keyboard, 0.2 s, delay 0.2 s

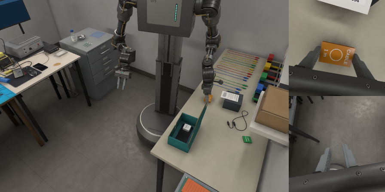R -187 862 1036, -20 82 -53, -94 0 35, 30. L 455 971 1034, 19 98 -9, -45 0 -89, 78. Base. Camera 997, -2 68 74, 100 2 0

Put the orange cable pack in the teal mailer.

L> a14 r32 s1 j1 x3
